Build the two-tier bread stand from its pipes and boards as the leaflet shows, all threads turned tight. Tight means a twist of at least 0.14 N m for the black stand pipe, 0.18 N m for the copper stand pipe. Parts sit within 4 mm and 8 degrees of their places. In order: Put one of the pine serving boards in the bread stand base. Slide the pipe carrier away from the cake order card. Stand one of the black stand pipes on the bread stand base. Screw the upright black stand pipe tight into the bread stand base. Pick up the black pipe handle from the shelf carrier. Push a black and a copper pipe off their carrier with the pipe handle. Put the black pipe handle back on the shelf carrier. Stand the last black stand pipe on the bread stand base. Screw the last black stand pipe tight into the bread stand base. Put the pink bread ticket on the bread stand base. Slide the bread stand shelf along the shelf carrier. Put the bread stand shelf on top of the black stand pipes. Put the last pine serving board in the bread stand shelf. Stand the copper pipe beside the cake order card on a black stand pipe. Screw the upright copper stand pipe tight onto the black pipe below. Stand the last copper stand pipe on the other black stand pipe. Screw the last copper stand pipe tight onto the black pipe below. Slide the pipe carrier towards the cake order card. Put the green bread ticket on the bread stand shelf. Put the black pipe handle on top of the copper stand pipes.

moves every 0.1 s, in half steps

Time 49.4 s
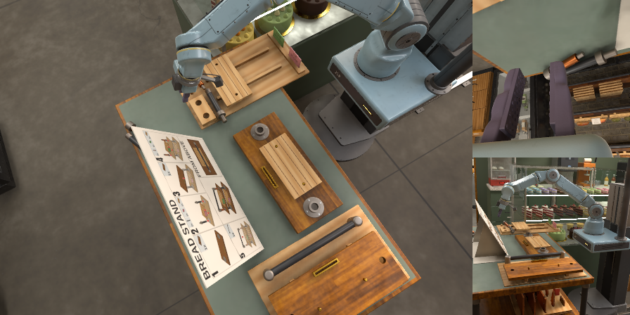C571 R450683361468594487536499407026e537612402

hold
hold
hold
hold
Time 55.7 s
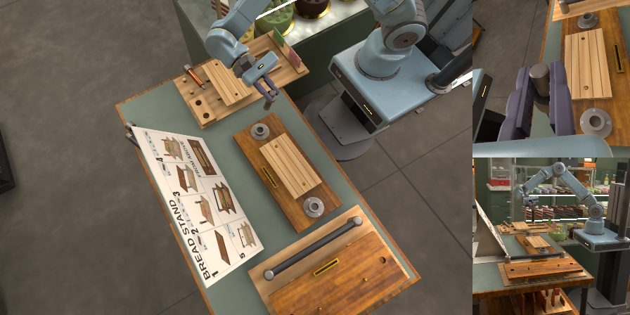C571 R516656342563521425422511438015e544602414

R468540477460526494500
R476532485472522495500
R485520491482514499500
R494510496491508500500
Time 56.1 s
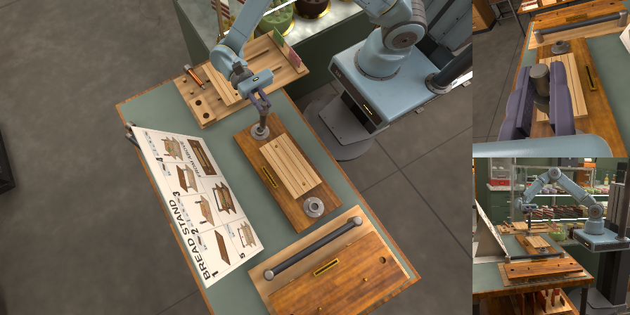C571 R511663338551501414414501449015e537610417

hold
R500500500
hold
hold
R498504501
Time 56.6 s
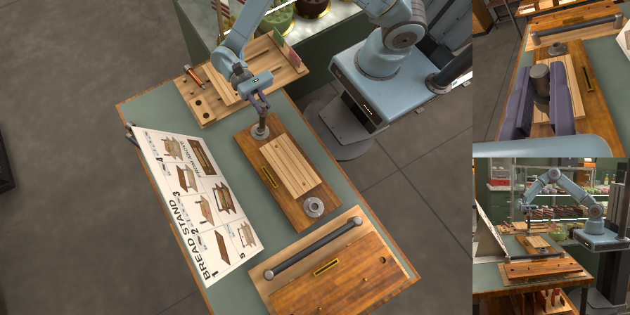C571 R510663338549500413413501451015e537611418

R498508501501498502500
R498512501503498501500
R498512501
R498510501
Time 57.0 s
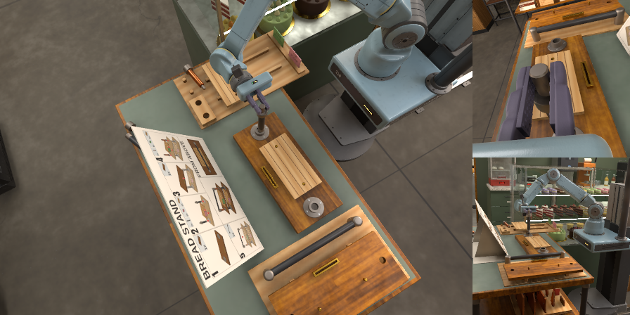C571 R510666339550501413413501450015e536612417

R500508500
R502508499
R500508500
R500508500
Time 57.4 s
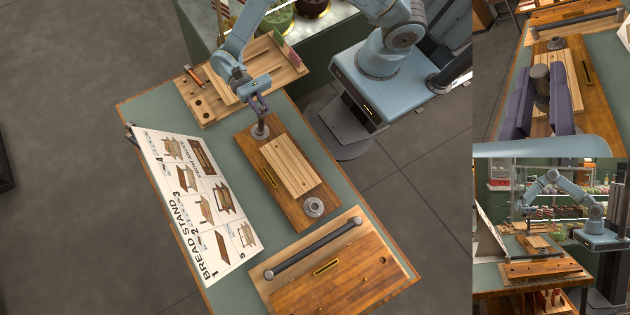C571 R510667339550501413413501450015e535613417

R500500500
hold
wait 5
R500500500503500501500
hold
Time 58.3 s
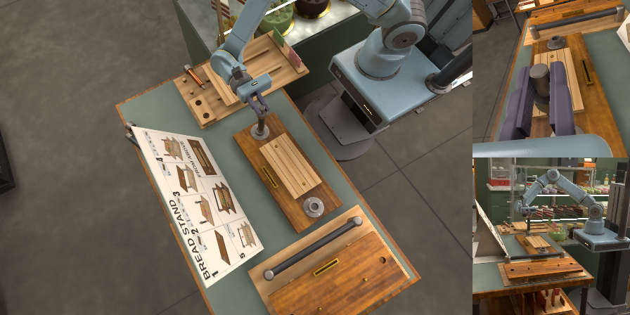C571 R510667339550502413413501450015e535613417

hold
R499500498
R502502499
hold
R503500501
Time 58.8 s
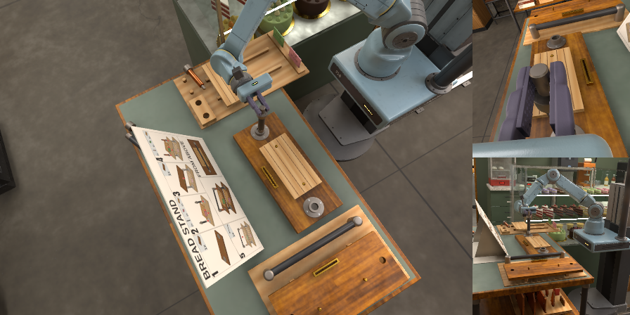C571 R510667339550502413413501450015e535613417

R501500502
hold
R499500503500500500500
R496500502
R496500500
hold
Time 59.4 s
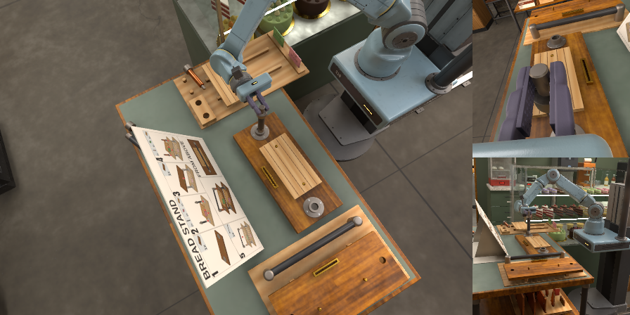C571 R510667339550502414413501450015e535613417

R498500496
R500500496
R503500497
R504500498
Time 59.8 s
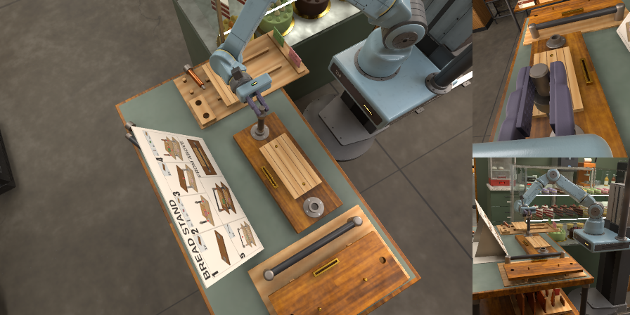C571 R510667338550503413413501450015e535613417

R504500500
R503500503
hold
R500500504
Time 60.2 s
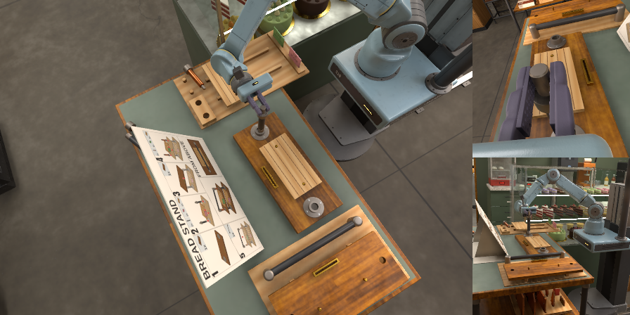C571 R510667339550502413413500450015e535612417

R497502503
R495500502
R494500501
R497500497
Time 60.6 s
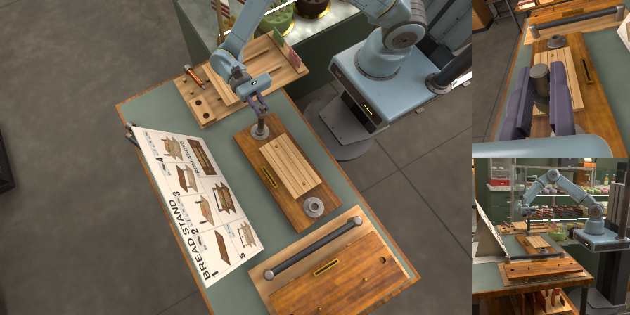C571 R509667339550502414413501450015e535613417

R499500494
hold
R503500501
hold
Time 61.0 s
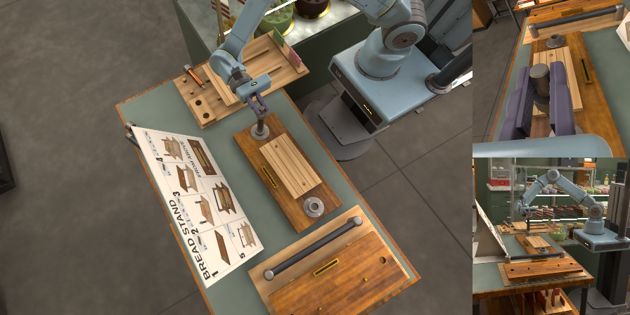C571 R510668339550502413413501450015e535613417

R503500501
hold
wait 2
R500502500
R500506500
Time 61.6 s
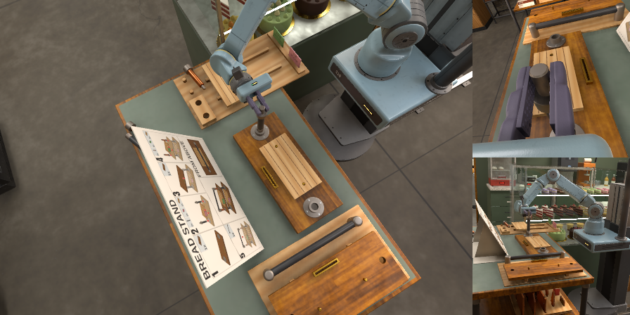C571 R510668339550502413413500450015e535613417

R502508499
R502506499
R502506499
R500508500
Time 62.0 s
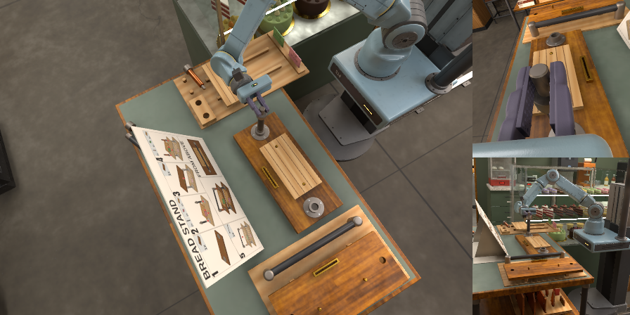C571 R510669339550502413413501450015e535614417

R500500500
hold
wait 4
R500500500500500500514
hold
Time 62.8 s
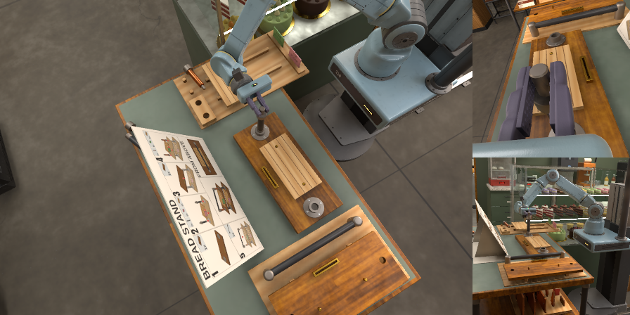C571 R510669339550502413413501450015e534614417

hold
hold
R499500498
R497500497501500502500
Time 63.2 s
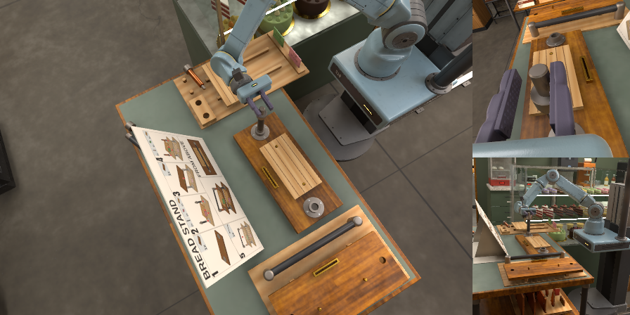C571 R510669339550502413413501450029e534614417

R494500501502500510500
R488502512506498532500
R486504522509494553500
R484504527512490565500
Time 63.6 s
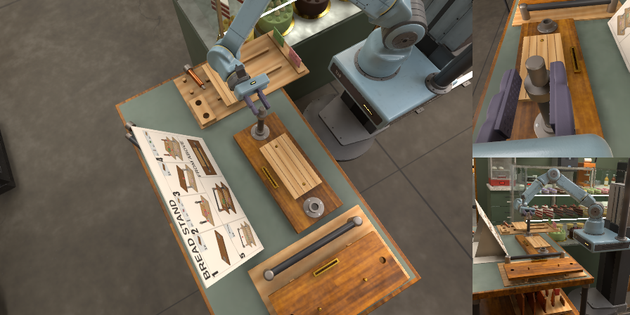C571 R508670341550516415416483448029e537611417

R486500526514486566497
R491486519515480568500
R497474512516474570500
R500460504519468571500
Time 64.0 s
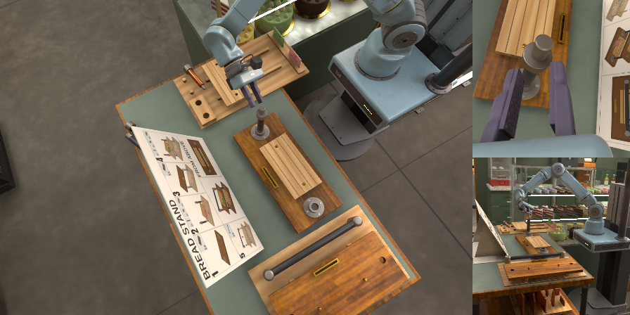C571 R506667345544549425443451434026e545600415

R504450500520462570500
R508446494522456569500
R514450487525450565500
R521460479528446558500
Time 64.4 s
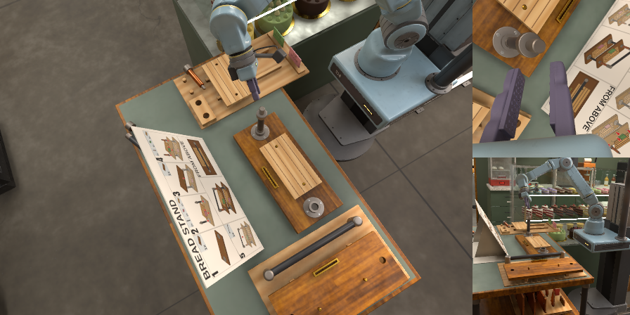C571 R507657344531580448497446416026e558588408

R525474478530444552500
R522500481533442549500
R518524485535440543500
R509546491536440536500
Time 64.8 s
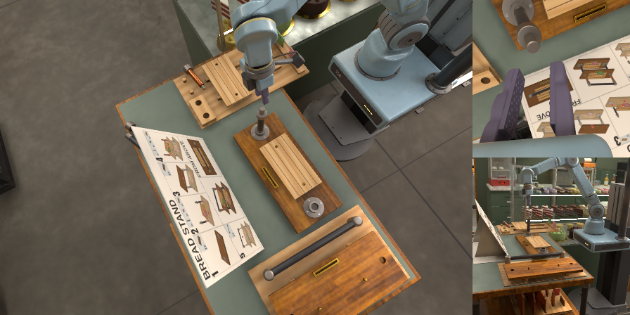C571 R512656340513597479551475417026e567583399

R505556498533446529500
R504556498524462520500
R503548501516478510500
R501542502
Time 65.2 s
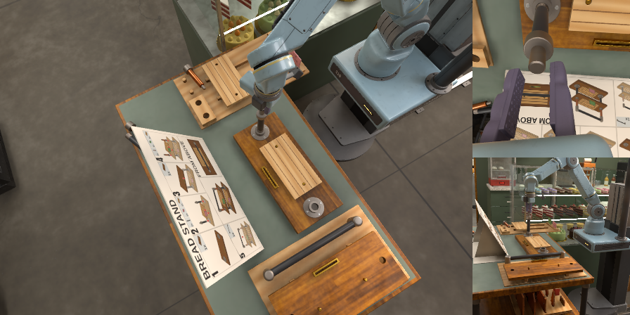C571 R513667340500600499576499435026e566585392

R500536500
R500526500
R500514500
hold
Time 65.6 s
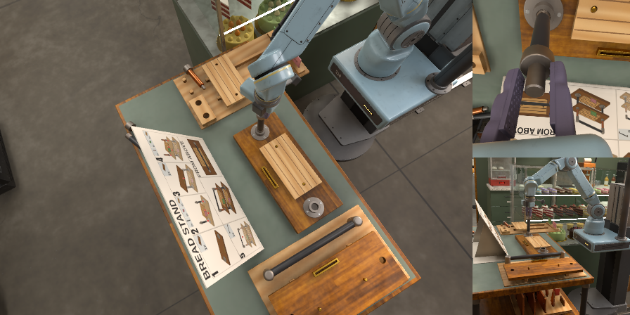C571 R513673340500600500576500435026e565586391

hold
R497500503500500500497
R494498505
R495498504500500500474
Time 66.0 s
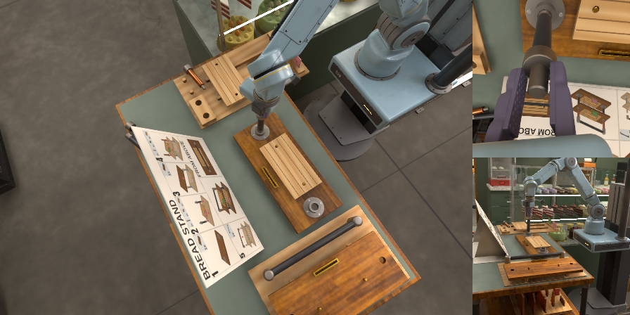C571 R513673340500600500576500435024e564586392

hold
hold
hold
hold
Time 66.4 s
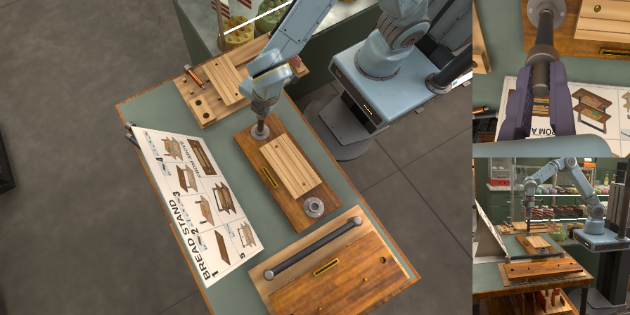C571 R512673341500600500576500435015e564586392

R500500500500508500500
R499500498500546500500
R496502495500586500500
R494502496500602500500e506502480
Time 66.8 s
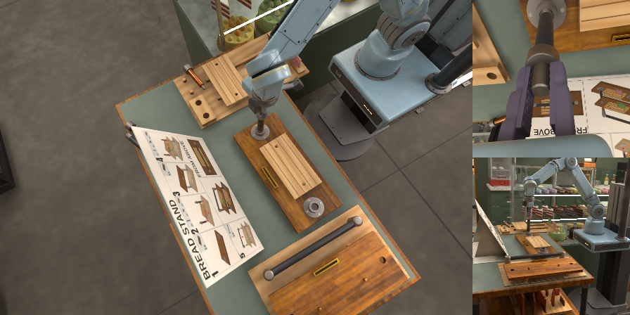C571 R512673340500600500550500413015e565586389

R494502496500604500500
R495502498500608500500
R493502499500610500500
R494502501500606500500
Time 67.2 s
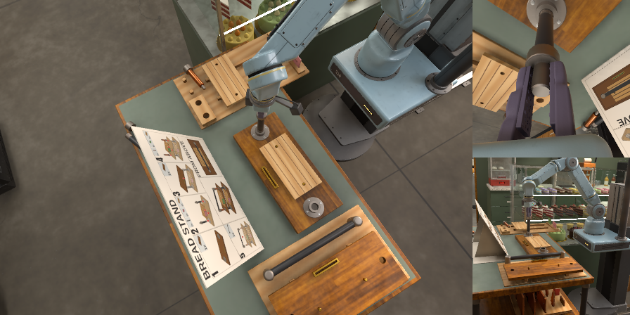C571 R510673340501600500472500404015e567586385

R495502502501608502500
R495502502501606502500
R497502503500608500500
R497502503498610501500
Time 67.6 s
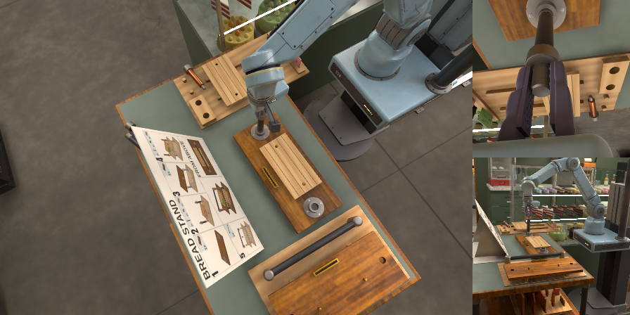C571 R509673341501600500411501455015e570587379

R500502504499606503500e512500483
R500502504501608502500
R500502504500610500500
R502502504498608501500
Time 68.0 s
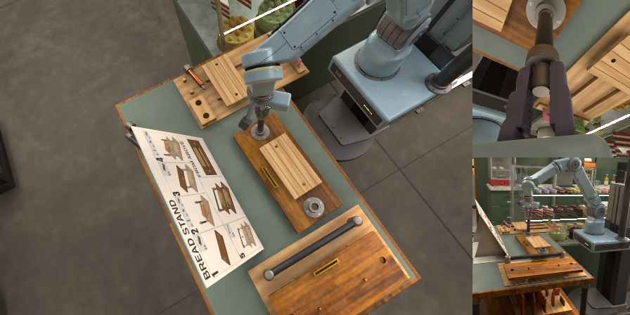C571 R509674343501600500406501534015e574587375

R503502503499606503500
R505502502499608503500
R505502502501600502500
R503502501501564502500
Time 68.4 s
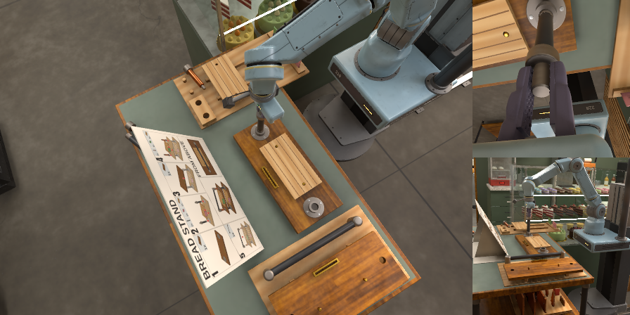C571 R510674344501600500458501591015e578587370

hold
R499500498501504502500
hold
hold
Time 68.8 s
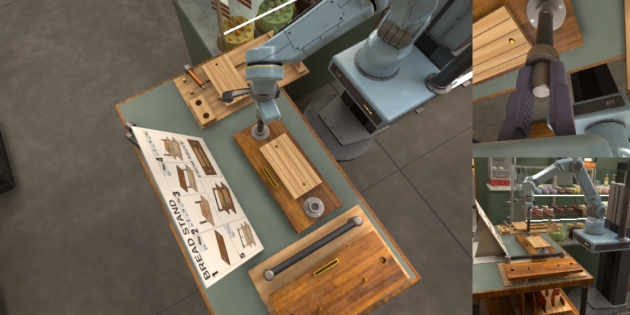C571 R510674344501600500467500595015e578587369

R499500498500498500510
R497500499498490501509
R494500501499452503500
R489500500501410502500
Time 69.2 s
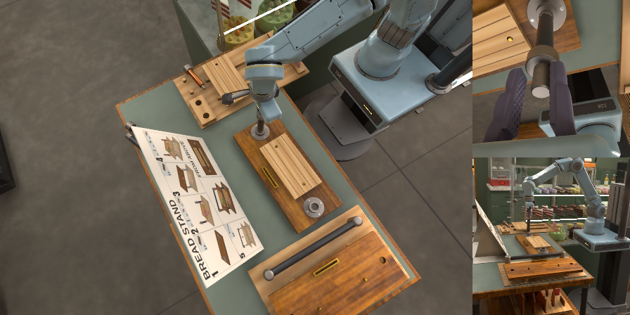C571 R510674344500600499453501588024e578587370

R488500499502392499500e474498529
R493502494502390499500e474498529
R495500489500388500500
R497500488500386500500
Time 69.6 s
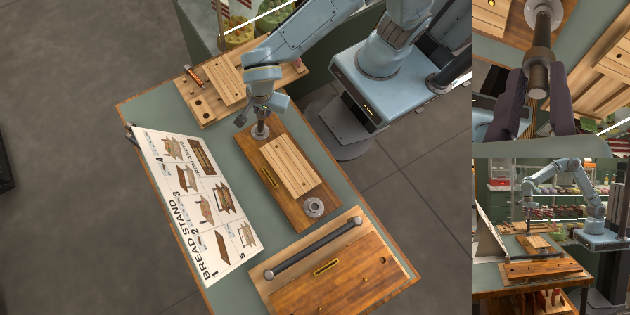C571 R508674342500600500403500524024e572587376

R500500489500384500500
R503500488502382499500
R506500489502382499500
R507502490500384500500
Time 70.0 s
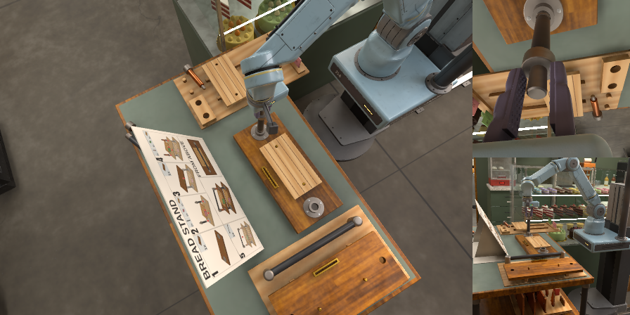C571 R509674340500600500420500440024e569587381

R508500494500386500500
R511500495502386499500
R512500497502390499500
R513500499500390500500
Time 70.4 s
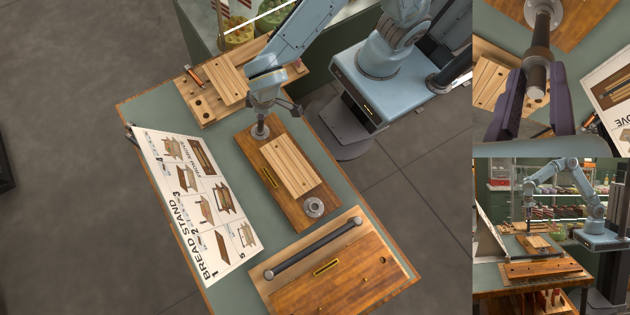C571 R511674339500600500493500400024e567587385

R512500503500388500500e488498532
R511500504500388500500e488500532
R510500507500388500500e489500529
R510500507502390499500e489500529
